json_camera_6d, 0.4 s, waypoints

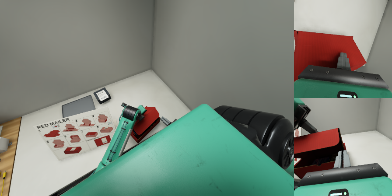R 117 156 791, -68 -51 53, 73 -53 42, 5. L -37 115 752, 22 16 96, 70 -71 -4, 0. Base. Head -32 53. Camera 847, 0 -61 -80
{"right": {"position": [0.117, 0.156, 0.791], "rotation": [-0.069, -0.677, -0.732, 0.734, -0.531, 0.422], "gripper": 0.005}, "left": {"position": [-0.037, 0.115, 0.752], "rotation": [-0.679, -0.683, 0.267, 0.701, -0.712, -0.038], "gripper": 0.000}, "base": [0.000, 0.000, 0.000], "head": [-0.559, 0.917]}

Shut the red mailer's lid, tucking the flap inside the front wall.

{"right": {"position": [0.124, 0.172, 0.744], "rotation": [-0.230, -0.762, -0.606, 0.722, -0.551, 0.419], "gripper": 0.007}, "left": {"position": [-0.031, 0.126, 0.756], "rotation": [-0.679, -0.683, 0.268, 0.702, -0.712, -0.036], "gripper": 0.000}, "base": [0.000, 0.000, 0.000], "head": [-0.558, 0.917]}
